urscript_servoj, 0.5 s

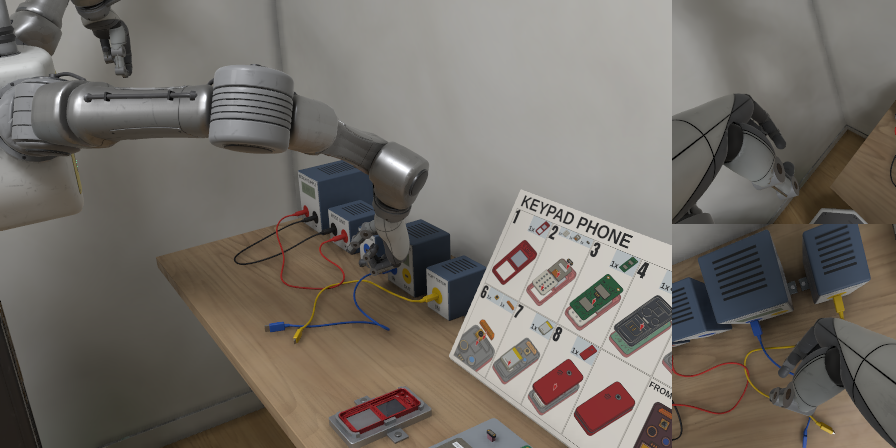R joints 72 77 -92 101 117 -53 74, 564 -325 109, -42 74 -52, 49 -31 -82, 8, tips 16 33 135, 16 68 136, 7 47 80, -11 43 71. L joints 136 53 -86 135 -54 102 -9, 288 128 432, 5 -7 -100, -35 -93 4, 10, tips 17 -32 122, 18 -69 123, 7 -47 80, -11 -43 71. Torso joints 762. Base. Camera 4 -1395 670, 40 83 -38, 88 -46 -8
servoj([1.2625, 1.3430, -1.6004, 1.7608, 2.0461, -0.9275, 1.2956]) # right
rq_move(235) # right
set_thumb([0.016, 0.033, 0.135]) # right
set_index([0.016, 0.068, 0.136]) # right
set_middle([0.007, 0.047, 0.080]) # right
set_ring([-0.011, 0.043, 0.071]) # right
servoj([2.3737, 0.9242, -1.4958, 2.3644, -0.9487, 1.7719, -0.1501]) # left
rq_move(230) # left
set_thumb([0.017, -0.032, 0.122]) # left
set_index([0.018, -0.069, 0.123]) # left
set_middle([0.007, -0.047, 0.080]) # left
set_ring([-0.011, -0.043, 0.071]) # left
set_torso([0.762])
set_base([0.000, 0.000, 0.0000])

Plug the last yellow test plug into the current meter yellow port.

servoj([1.2573, 1.3412, -1.5544, 1.7943, 1.9840, -0.9985, 0.9934]) # right
rq_move(231) # left
set_thumb([0.017, -0.032, 0.123]) # left
set_base([0.000, 0.000, 0.0002])
